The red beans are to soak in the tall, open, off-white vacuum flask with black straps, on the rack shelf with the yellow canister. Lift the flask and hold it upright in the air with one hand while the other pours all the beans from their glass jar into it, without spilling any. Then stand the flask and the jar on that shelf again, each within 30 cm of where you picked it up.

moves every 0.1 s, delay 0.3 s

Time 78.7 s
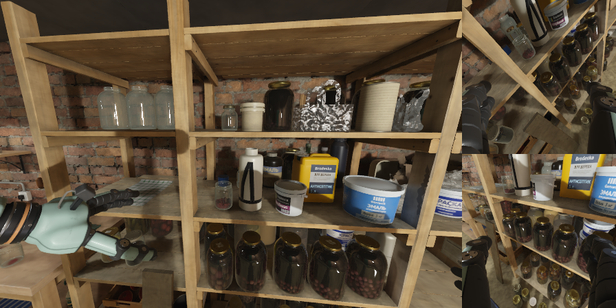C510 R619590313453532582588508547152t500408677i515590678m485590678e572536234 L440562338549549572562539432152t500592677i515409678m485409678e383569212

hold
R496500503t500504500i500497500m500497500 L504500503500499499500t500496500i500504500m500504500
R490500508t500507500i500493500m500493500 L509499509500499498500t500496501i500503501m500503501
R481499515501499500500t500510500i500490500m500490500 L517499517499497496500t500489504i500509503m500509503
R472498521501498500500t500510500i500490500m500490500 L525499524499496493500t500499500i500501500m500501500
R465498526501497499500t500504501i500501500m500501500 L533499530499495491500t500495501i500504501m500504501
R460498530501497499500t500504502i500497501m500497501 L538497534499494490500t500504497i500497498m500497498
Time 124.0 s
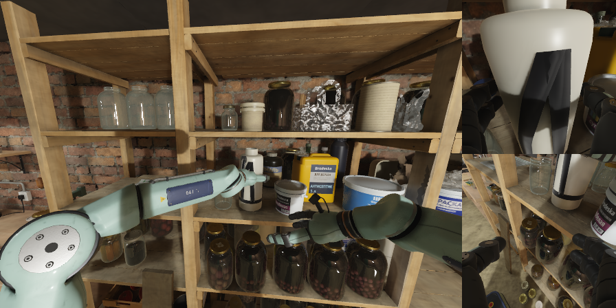C510 R545585362446554565577500564111t500432677i515566678m485567678e588541229 L523561425537525590593500462135t500581677i515423678m485423678e430550305

hold
L499500498
L497500492
L494500484
L490500475
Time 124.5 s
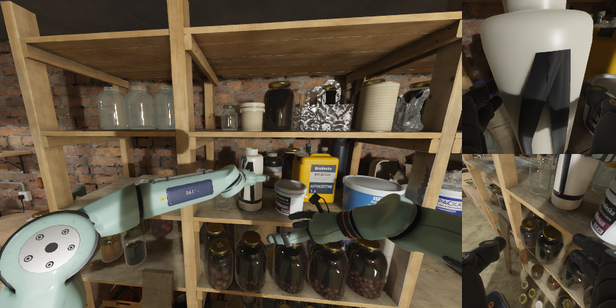C510 R545585362446554565577500564111t500432677i515566678m485567678e588541228 L523561424537525590593500462134t500579676i515423678m485423678e430550305

L486500467
L484499460499500501500
L483498456497500501500
L483497455495500502500
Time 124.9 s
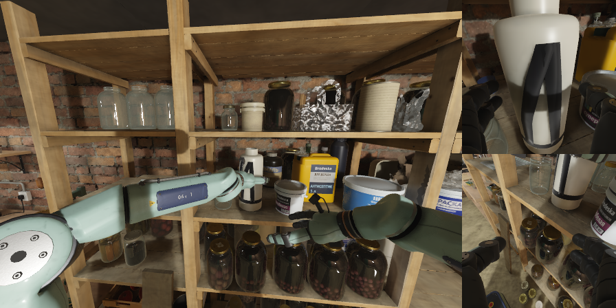C510 R545585362446554564577501564111t500432677i515566678m485567678e588541228 L518561413537524590593500462134t500579676i515423678m485423678e425546295

L483495454494500503500
L484494455493500503500
L485494457492500503500
L487494462492500503500
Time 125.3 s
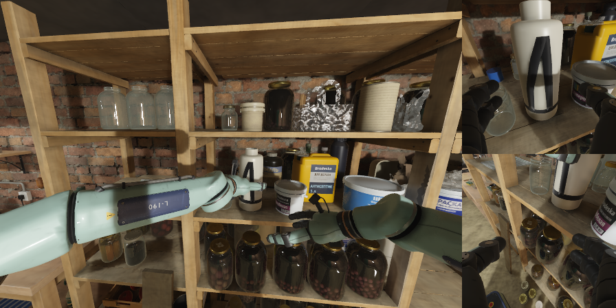C510 R545585362446554564577501564111t500432677i515566678m485567678e588541229 L512560396536529589593500462134t500579676i515423678m485423678e420541276

L490495470494500502500
L493497479496501502500
L496498487497501501500
L498499494498500501500
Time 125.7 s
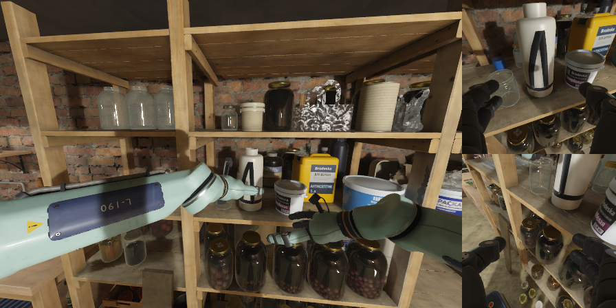C510 R545585362446554564577500564111t500432677i515566678m485567678e588541229 L506558380535538586593500462134t500579676i515423678m485423678e418539259

hold
hold
hold
hold
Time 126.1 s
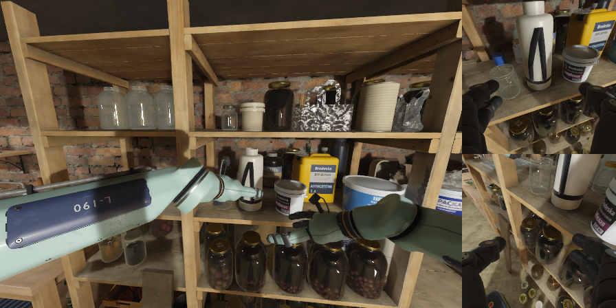C510 R545585362446554565577500564111t500432677i515566678m485567678e588541229 L505557376535541584592500462134t500579676i515423678m485423678e417539256

hold
hold
hold
hold
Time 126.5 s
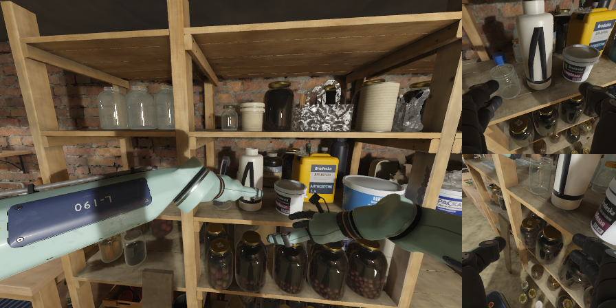C510 R545585362446554565577500564111t500432677i515566678m485567678e588541229 L505557376535541584592500462134t500579676i515423678m485423678e417539256

hold
hold
hold
hold
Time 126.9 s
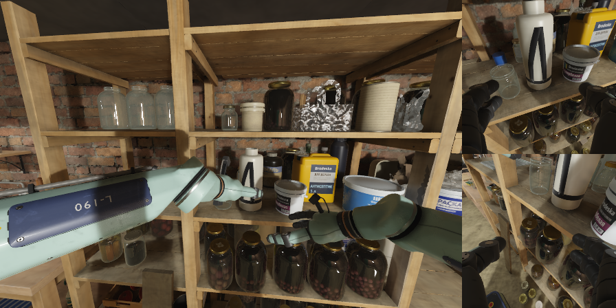C510 R545585362446554565577500564111t500432677i515566678m485567678e588541229 L505557376535541584592500462134t500579676i515423678m485423678e417539256

done
